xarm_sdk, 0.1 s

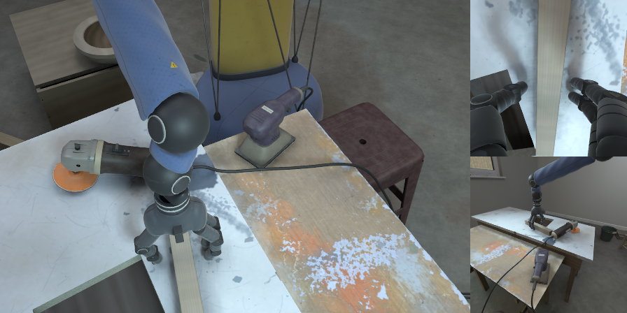R 972 -422 114, -2 0 -100, 0 100 0, 79, tips 0 -51 176, 15 50 178, -15 50 179. Camera 1474 -424 997, -62 14 -77, 22 98 0
arm.set_servo_cartesian([972.4, -422.0, 113.8, 179.7, -0.9, 179.7])
arm.set_gripper_position(442)
arm.move_thumb(0.0, -51.3, 176.1)
arm.move_index(15.2, 50.2, 178.2)
arm.move_middle(-15.2, 50.4, 178.6)

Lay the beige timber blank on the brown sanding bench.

arm.set_servo_cartesian([973.0, -421.8, 113.3, 179.8, -0.5, 179.7])
arm.move_thumb(0.0, -51.5, 176.1)
arm.move_middle(-15.2, 50.8, 178.6)
